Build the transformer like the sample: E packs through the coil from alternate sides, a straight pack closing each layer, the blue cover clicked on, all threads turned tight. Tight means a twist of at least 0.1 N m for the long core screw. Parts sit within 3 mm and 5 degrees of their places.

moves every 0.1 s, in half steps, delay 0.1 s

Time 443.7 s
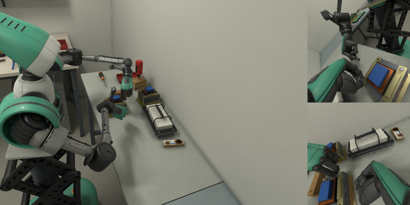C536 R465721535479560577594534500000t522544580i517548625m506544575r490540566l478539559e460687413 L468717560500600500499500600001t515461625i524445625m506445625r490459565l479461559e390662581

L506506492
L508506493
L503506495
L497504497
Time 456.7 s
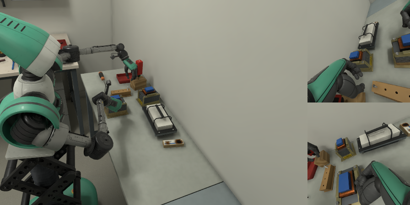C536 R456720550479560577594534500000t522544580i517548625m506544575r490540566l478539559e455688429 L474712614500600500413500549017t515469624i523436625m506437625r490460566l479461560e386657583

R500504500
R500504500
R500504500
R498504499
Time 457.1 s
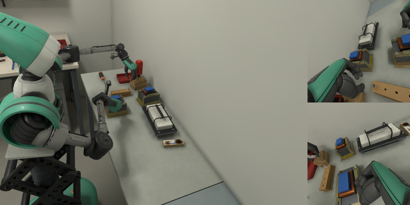C536 R456721550479560577594534500000t522544580i517548625m506544575r490540566l478539559e454689429 L474712614500600500413500549017t515469624i523436625m506437625r490460566l479461560e385657583

R498504499e504496502
R500504500
R500498500
hold
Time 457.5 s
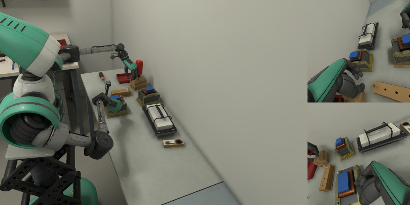C536 R456721550479560577594534500000t522544580i517547624m506544575r490540566l478539559e455688429 L474712614500600500413500549017t515469624i523436625m506437625r490460566l479461560e386658583

R500498500i500502501
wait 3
R500500500e494506499
R500502500
hold
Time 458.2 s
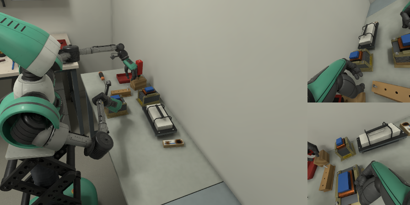C536 R456721550479560577594534500000t522544580i518547624m506544575r490540566l478539559e454689429 L474712614500600500413500549017t515469624i523436625m506437625r490460566l479461560e386657583

R499502497i499501500
hold
R502502496
R501500498
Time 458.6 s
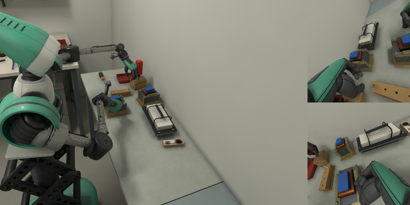C536 R456721550479560577594534500000t521544580i518545624m506544575r490540566l478539559e454689429 L474712614500600500413500549017t515469624i523436625m506437625r490460566l479461560e386657583

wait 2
R500502500
R500504500i499504501
R500506500
R501506498
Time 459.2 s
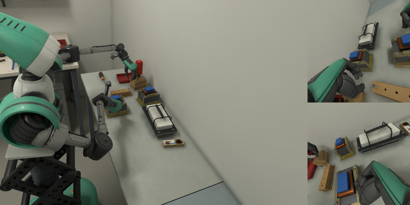C536 R456722550479560577594534500000t521544580i518545623m506544575r490540566l478539559e454689429 L474712614500600500413500549017t515469624i523436625m506437625r490460566l479461560e386657583

hold
R502506496
hold
Ri499506502
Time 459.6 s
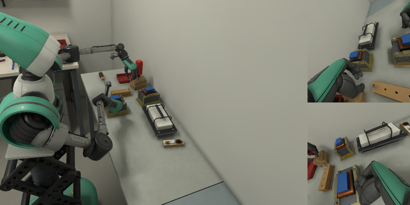C536 R456722549479560577594534500000t521544580i518544623m506544575r490540566l478539559e454689428 L473712614500600500413500549017t515469624i523436625m506437625r490460566l479461560e386657583

Ri499507502
hold
Ri498508502
hold
R502504496i498509503
hold
R503504495i498510503
Ri498512503
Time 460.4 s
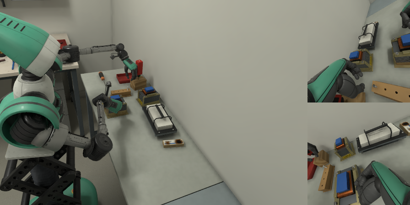C536 R456722549479560577594534500000t521544580i518545624m506544575r490540566l478539559e454689428 L473712614500600500413500549017t515469624i523436625m506437625r490460566l479461560e386657583

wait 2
R503506499i498512503
R503504499 L500502500
R503496499i497512503 L496514500
R504488495i497513503 L490530498
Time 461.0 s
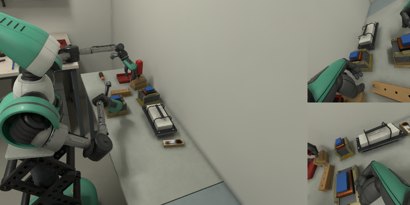C536 R456721549479560577594534500000t521544580i517548625m506544575r490540566l478539559e454689428 L473713614500600500413500549017t515469624i523436625m506437625r490460566l479461560e385658583

R511484485 L484548497
R519480473i499500500 L479560497
R526482463i501495499e521490463 L482556496
R527486460i501494498e520490461 L488544497
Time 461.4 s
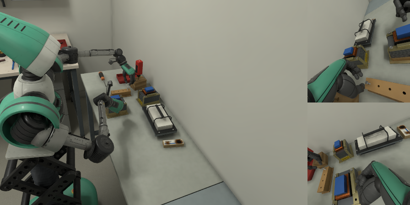C536 R460718544479560577594534499000t521544580i516553626m506544575r490540566l478539559e457688423 L469725613500600500413500550017t515469624i523436625m506437625r490460566l479461560e382661583

R524490467e515492467 L496534498
R517492477 L498526499
R508494488
L500504500
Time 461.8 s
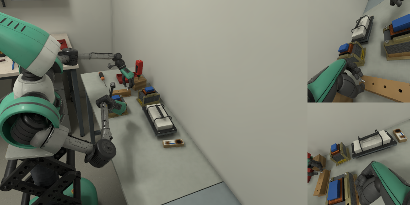C536 R464716538479560577594534500000t521544580i517548624m506544575r490540566l478539559e459687417 L469730613500600500413500549017t515469624i523436625m506437625r490460566l479461560e383663582

hold
R500500500
Lt500499500i500502500m500503500
L501496498t500497500i500505500m500505500
Lm500505500
Lt500497500i500505500m500505500
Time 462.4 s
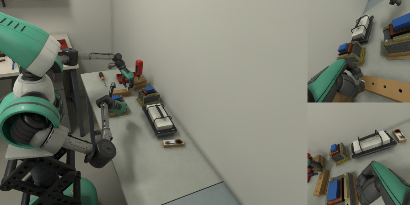C536 R464716538479560577594534500000t521544580i517548624m506544575r490540566l478539559e459687417 L469730613500600500413500549012t515468624i523440625m506441625r490460566l479461560e383663582

Lt500497500i500504500
Lt500497500
Lt500497501
Lt500499499m500501499
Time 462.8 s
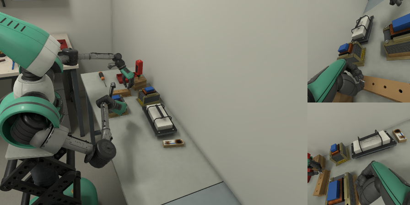C536 R464716538479560577594534500000t521544580i517548624m506544575r490540566l478539559e459687417 L469730613500600500413500549006t515465624i524444626m506444625r490460566l479461560e383663582

Lt500499499i500502499m500502499r500500499l500500498
Lt500498499i500504499m500503499r500500498
Lt500497500r500500497
R501498498 L500496500i500502500m500502500l500499499
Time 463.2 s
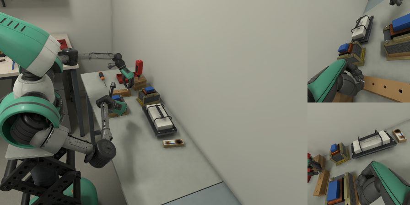C536 R464716538479560577594534500000t521544580i517548624m506544575r490540566l478539559e459687417 L469730613500600500413500549004t515465624i524445625m506446625r490460564l478461558e383663582

R507492485 L500480500
R514482465 L500464500
R525474437497498497500 L499454497l501500499
R530472415492494494500e523472420 L499452497
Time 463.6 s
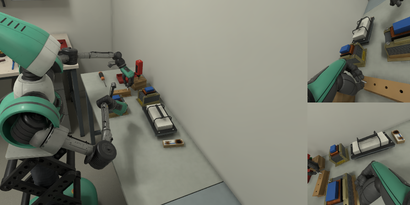C536 R466713533479560577594534500000t521544580i517548624m506544575r490540566l478539559e461686410 L469725613500600500413500549004t515464625i524445626m506446625r490460563l478460557e381661583

R533476399487488490500e525460408 L500452500t500498499l501500500
R532484392482482487500e519454401 L498454495m500501500r500500501
R532488387478480486500e509452399 L486452463l500500501
R530486386479480484500e500448399 L475446429t500497499
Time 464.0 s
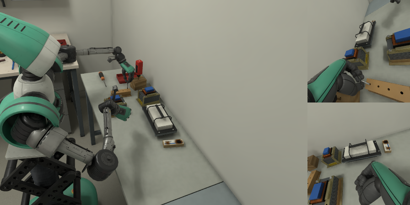C536 R473709511477570568596526505000t521544580i517548624m506544575r490540566l478539559e465677390 L469715612500600500413500549004t515465624i524445626m506446626r490460563l479460557e376656584

R528486385479480484500e490446401 L466444407
R528486385478480486500e481446403 L464446400r500500499
R530486386478480486500e471446405 L464448400t501497499l500500499
R532488387481482485500e461448412 L466452401
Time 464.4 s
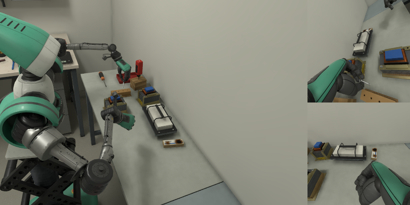C536 R479707483478583551597515517000t521544580i517548624m506544575r490540566l478539559e461666369 L461702590500600501413500549004t515464624i524445626m507446626r490460563l479460557e360646585

R531488389481482485500 L465462398499500502500
R529488388478480486500 L463474393
R529488388478480486500 L462490390
R531488389479482484500 L461502392
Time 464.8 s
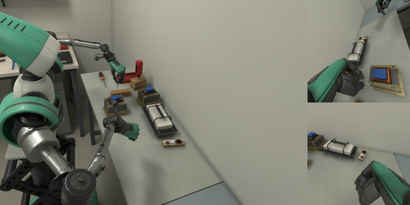C536 R485705461481591537596509527000t521544580i517548624m506544575r490540566l478539559e449656351 L454697570500600501413499549004t516464624i524445626m507446626r490460562l479460557e350637582

R529488390479482484500 L462514395
R529488390478480486500 L467524404e484490492
R529488388480480486500 L479538440
R531488389481482485500 L492546479
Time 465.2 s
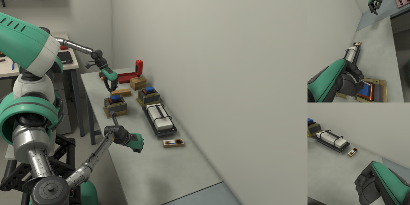C536 R491702437488597520592503539000t521544580i517548624m506544575r490540566l478539559e434648340 L446700549500600500413500549004t516464624i524445626m507446626r490460562l479460557e347635580

R531490389479482484500 L499534497
R529490394479482484500
R523492412483484488500
R515494434488488492500
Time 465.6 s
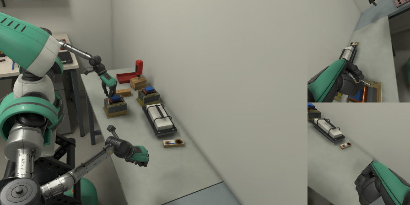C536 R498700413498600505586500551000t521544580i517548624m506544575r490540566l478539559e421642335 L446706548500600500413500549004t516464624i524445626m507446626r490460562l479460557e348635581

R510496465494494495500
R502498490496498498500
hold
hold
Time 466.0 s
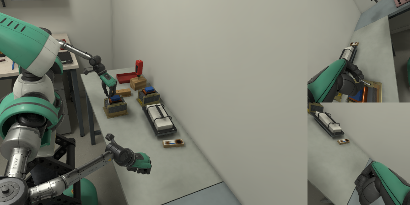C536 R499700406500600500584500554000t521544580i517548624m506544575r490540566l478539559e419641334 L446706548500600500413500549004t516464624i524445626m507446626r490460562l479460557e348635581

L504498500
R500500500 L507496499
hold
hold
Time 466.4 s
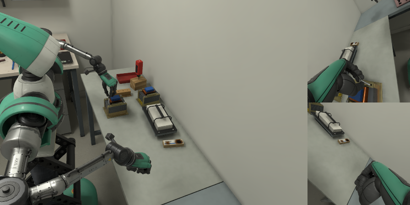C536 R499700406500600500584500554000t521544580i517548624m506544575r490540566l478539559e419641334 L447705548500600500413500549004t516464624i524445626m507446626r490460562l479460557e348636581

hold
L498504499i499502499m500502498
L495510497
L495514497
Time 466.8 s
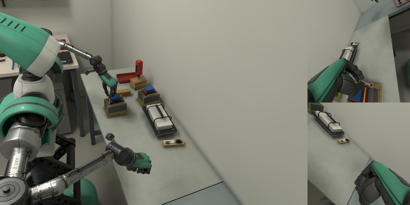C536 R499700406500600500584500554000t521544580i517548624m506544575r490540566l478539559e419641334 L447706548500600500413500549003t516464624i524445625m507446625r490460562l479460557e348636581

L495512497
hold
hold
hold
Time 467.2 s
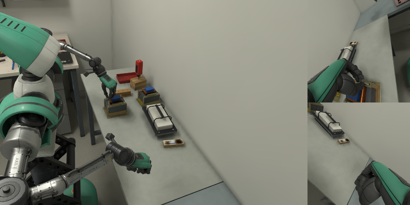C536 R499700406500600500584500554000t521544580i517548624m506544575r490540566l478539559e419641334 L446708547500600500413500549004t516465624i524445625m507446625r490460562l479460557e348636581

L498500499
L495500497
Lt500497500m500501501
L499498497
hold
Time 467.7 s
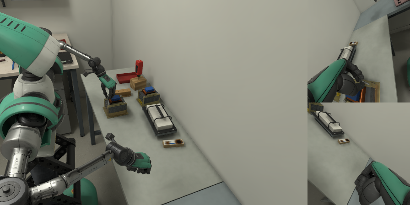C536 R499700406500600500584500554000t521544580i517548624m506544575r490540566l478539559e419641334 L445708547500600500413500549004t516465625i524445625m507446626r490460562l479460557e348635581

hold
L503500503t500498499i500501500m500501499
L505502509
L505504509r500500501l500500501
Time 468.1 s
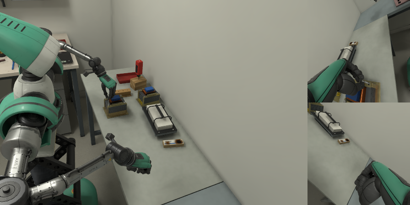C536 R499700406500600500584500554000t521544580i517548624m506544575r490540566l478539559e419641334 L446708548500600500413500549004t516465624i524445626m507446626r490460562l479460557e348636581

L504506506
L503506503t500497499
L504506502t500496499
L502506501i499502499r500499499l501500499
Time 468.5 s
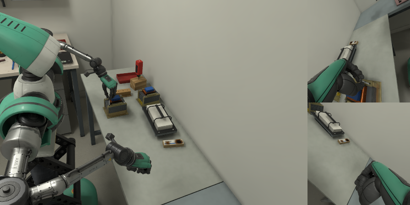C536 R499700406500600500584500554000t521544580i517548624m506544575r490540566l478539559e419641334 L447710549500600500413500549004t516464624i524445626m507446625r490460563l478460557e349636581

L502506501
Lt500497499
hold
L500500500
hold
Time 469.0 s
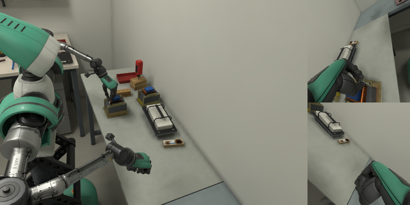C536 R499700406500600500584500554000t521544580i517548624m506544575r490540566l478539559e419641334 L447710549500600500413500549004t516464624i524445625m507446625r491459562l479460557e349637582

hold
L500498500
L500496500
L501496498
L500496496
hold
L499500497
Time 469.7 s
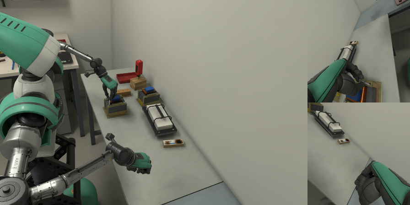C536 R499700406500600500584500554000t521544580i517548624m506544575r490540566l478539559e419641334 L447710548500600500413500549004t516464624i524445625m507446626r491459562l479460557e349637582

L499500497
hold
hold
L503500499
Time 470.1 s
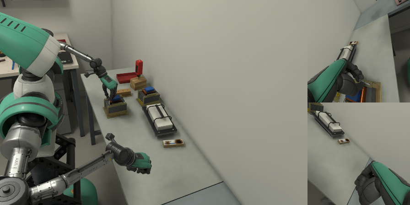C536 R499700406500600500584500554000t521544580i517548624m506544575r490540566l478539559e419641334 L447710548500600500413500549004t516464624i524445625m507446626r491459562l479460557e349637582

L503500497
hold
hold
hold
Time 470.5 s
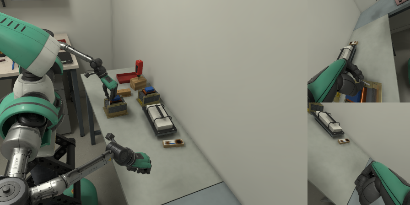C536 R499700406500600500584500554000t521544580i517548624m506544575r490540566l478539559e419641334 L447710547500600500413500549004t516464624i524445625m507446626r491459562l479460557e350637582

L500502500
L500504500
L502504501
L502504501
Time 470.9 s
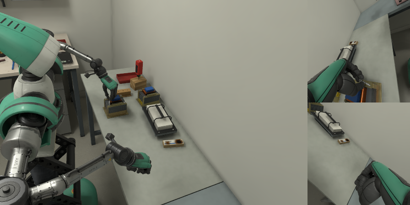C536 R499700406500600500584500554000t521544580i517548624m506544575r490540566l478539559e419641334 L447711547500600500413500549004t516464624i524445625m507446626r491459562l479460557e350637582

L503502499
L503502497
L503502499
L500506500
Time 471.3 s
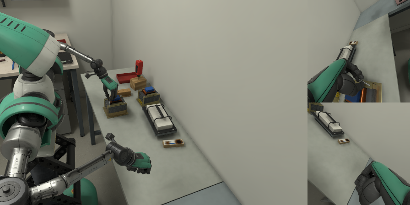C536 R499700406500600500584500554000t521544580i517548624m506544575r490540566l478539559e419641334 L448711547500600500413500549004t516464624i524445625m507446626r491459562l479460557e351638582

L500506500
L498506499
L498504499
hold
